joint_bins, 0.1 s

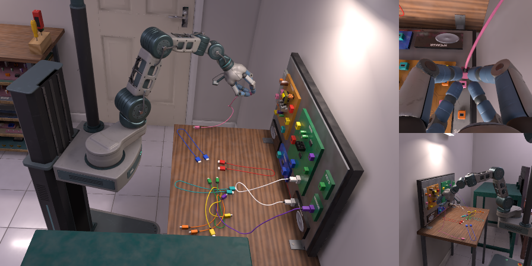R joints -66 16 17 96 29 26 -32, 585 450 273, 69 13 -71, 33 82 47, 19, tips 0 -19 155, 17 0 154, 0 20 158, -20 0 158. Torso joints 580. Base. Camera 528 -918 1068, -9 78 -62, 98 18 9

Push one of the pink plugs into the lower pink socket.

135 127 136 118 122 127 123 6 128 128 128 128 128 128 128 128 128 128 128 128 128 128 128 128
